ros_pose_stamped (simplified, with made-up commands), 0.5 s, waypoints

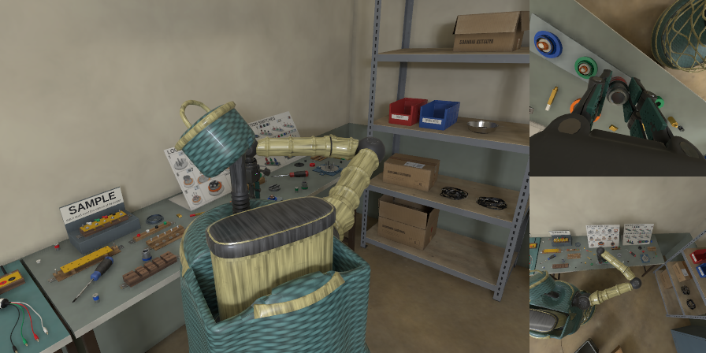R 564 -236 81, 0 0 -100, -61 79 0, 30. Base. Camera -663 253 735, 84 -38 -39, -43 -90 -6
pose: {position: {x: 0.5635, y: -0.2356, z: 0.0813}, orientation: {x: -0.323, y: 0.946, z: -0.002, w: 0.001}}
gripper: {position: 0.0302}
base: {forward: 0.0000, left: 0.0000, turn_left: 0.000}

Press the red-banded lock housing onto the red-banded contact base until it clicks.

pose: {position: {x: 0.5624, y: -0.2320, z: 0.0686}, orientation: {x: -0.318, y: 0.948, z: 0.001, w: -0.003}}
gripper: {position: 0.0195}
